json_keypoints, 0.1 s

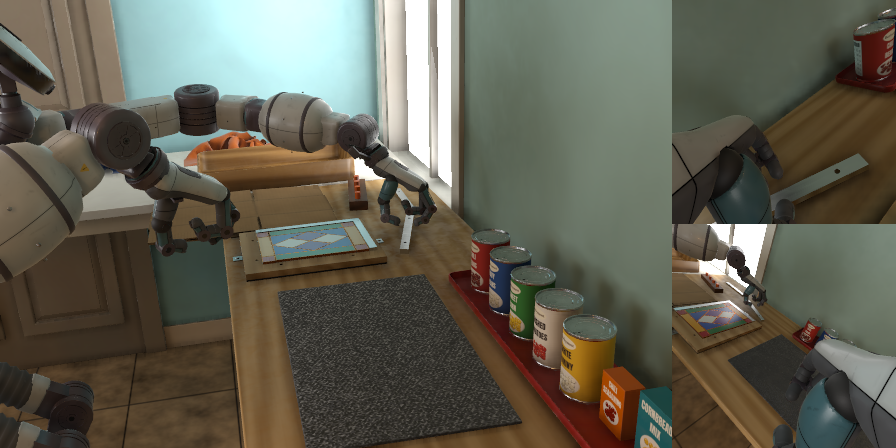R 480 -442 220, -4 17 -98, 96 28 1, 18, tips 24 31 134, 25 86 135, 9 54 92. L 988 6 23, -7 -17 -98, -92 40 0, 16, tips 24 -33 134, 26 -84 135, 9 -55 93. Camera 448 -1509 641, 22 91 -35, 97 -26 -6
{"right": {"points": [484.6, -461.7, 338.7, 461.3, -446.9, 220.3, 498.2, -436.3, 220.6], "thumb": [24.2, 31.0, 133.6], "index": [25.2, 85.7, 135.2], "middle": [8.7, 54.1, 92.5]}, "left": {"points": [997.0, 26.4, 141.4, 971.8, 13.6, 23.4, 1004.9, -0.6, 23.4], "thumb": [24.3, -32.6, 133.7], "index": [25.5, -83.5, 135.5], "middle": [8.8, -54.6, 93.1]}}

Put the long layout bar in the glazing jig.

{"right": {"points": [484.0, -461.7, 339.3, 460.5, -446.7, 220.9, 498.0, -436.0, 221.3], "thumb": [24.3, 31.1, 133.6], "index": [25.2, 86.0, 135.3], "middle": [8.7, 54.1, 92.6]}, "left": {"points": [998.7, 26.2, 132.4, 974.7, 14.2, 14.0, 1007.6, -0.3, 14.3], "thumb": [24.4, -32.7, 133.7], "index": [25.5, -83.5, 135.4], "middle": [8.8, -54.6, 92.4]}}
